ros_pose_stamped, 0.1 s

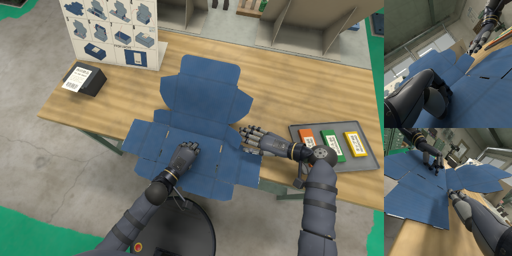R 503 -243 846, 7 25 -97, 25 93 26, 29, tips 55 104 74, 26 143 98, 4 153 102, -17 145 97, -40 122 85. L 437 -25 860, 64 -24 -73, -69 25 -68, 0, tips 21 -44 81, 17 -49 124, 6 -44 74, -10 -40 66, -22 -39 60. Base. Camera 254 -60 1527, 37 11 -92, 28 -96 -1
right_pose: {position: {x: 0.5027, y: -0.2434, z: 0.8457}, orientation: {x: 0.130, y: 0.983, z: 0.129, w: 0.017}}
right_gripper: {position: 0.0291}
right_thumb: {thumb_x: 0.0552, thumb_y: 0.1039, thumb_z: 0.0742}
right_index: {index_x: 0.0261, index_y: 0.1427, index_z: 0.0976}
right_middle: {middle_x: 0.0041, middle_y: 0.1533, middle_z: 0.1017}
right_ring: {ring_x: -0.0173, ring_y: 0.1450, ring_z: 0.0972}
right_little: {little_x: -0.0400, little_y: 0.1223, little_z: 0.0851}
left_pose: {position: {x: 0.4366, y: -0.0251, z: 0.8604}, orientation: {x: -0.534, y: 0.761, z: -0.302, w: 0.209}}
left_gripper: {position: 0.0000}
left_thumb: {thumb_x: 0.0210, thumb_y: -0.0443, thumb_z: 0.0807}
left_index: {index_x: 0.0171, index_y: -0.0486, index_z: 0.1243}
left_middle: {middle_x: 0.0060, middle_y: -0.0438, middle_z: 0.0744}
left_ring: {ring_x: -0.0101, ring_y: -0.0403, ring_z: 0.0662}
left_little: {little_x: -0.0221, little_y: -0.0388, little_z: 0.0599}
base: {forward: 0.0000, left: 0.0000, turn_left: 0.000}

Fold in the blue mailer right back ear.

right_pose: {position: {x: 0.4812, y: -0.2284, z: 0.8586}, orientation: {x: 0.143, y: 0.981, z: 0.133, w: 0.019}}
right_gripper: {position: 0.0295}
right_thumb: {thumb_x: 0.0552, thumb_y: 0.1038, thumb_z: 0.0743}
right_index: {index_x: 0.0269, index_y: 0.1434, index_z: 0.0968}
right_ring: {ring_x: -0.0176, ring_y: 0.1443, ring_z: 0.0979}
left_pose: {position: {x: 0.4375, y: -0.0240, z: 0.8516}, orientation: {x: -0.536, y: 0.764, z: -0.295, w: 0.206}}
left_thumb: {thumb_x: 0.0210, thumb_y: -0.0444, thumb_z: 0.0807}
left_index: {index_x: 0.0171, index_y: -0.0496, index_z: 0.1243}
left_middle: {middle_x: 0.0059, middle_y: -0.0435, middle_z: 0.0745}
left_ring: {ring_x: -0.0102, ring_y: -0.0399, ring_z: 0.0667}
left_little: {little_x: -0.0217, little_y: -0.0385, little_z: 0.0607}
